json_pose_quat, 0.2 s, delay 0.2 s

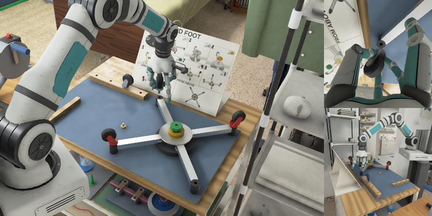R 657 261 115, 4 12 -99, -86 51 3, 24, tips 0 -20 144, 89 -29 145, 11 17 145, -11 17 145, -89 -29 145. Base. Camera -55 -645 908, 49 61 -62, 80 -60 5
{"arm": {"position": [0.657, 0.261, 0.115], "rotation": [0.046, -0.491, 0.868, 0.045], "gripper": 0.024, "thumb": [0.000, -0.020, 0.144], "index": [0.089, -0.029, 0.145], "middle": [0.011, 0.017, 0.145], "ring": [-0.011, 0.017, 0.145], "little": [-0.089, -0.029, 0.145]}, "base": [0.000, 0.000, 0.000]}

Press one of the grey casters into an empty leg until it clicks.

{"arm": {"position": [0.658, 0.258, 0.106], "rotation": [0.042, -0.549, 0.834, 0.049], "gripper": 0.010, "thumb": [0.000, 0.013, 0.119], "middle": [-0.002, -0.011, 0.125], "ring": [0.001, -0.013, 0.124]}}
